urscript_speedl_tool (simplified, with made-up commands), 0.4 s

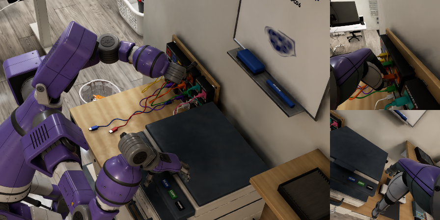R 53 1216 917, 0 100 0, 92 0 38, 96, tips 15 -12 123, 21 106 124, 4 106 125, -13 107 122. L 145 1427 1609, 46 85 25, 48 0 -88, 3, tips 15 -34 124, 16 -58 126, 7 -45 63, -10 -43 55. Base. Camera 1675, 3 71 70, 100 -4 0

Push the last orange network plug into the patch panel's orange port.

right: speedl(in_tool([0.000, 0.000, 0.000, 0.00, 0.00, 0.00]), a=5)
right: rq_move(0)
right: set_thumb([0.000, 0.000, 0.000])
right: set_index([0.000, 0.000, 0.000])
right: set_middle([0.000, 0.000, 0.000])
right: set_ring([0.000, 0.000, 0.000])
left: speedl(in_tool([0.015, 0.006, 0.010, 0.11, -0.01, -0.18]), a=5)
left: rq_move(255)
left: set_thumb([0.000, -0.001, -0.003])
left: set_index([0.001, 0.002, -0.002])
left: set_middle([0.000, 0.000, 0.000])
left: set_ring([0.000, 0.000, 0.000])
set_base([0.000, 0.000, 0.000])
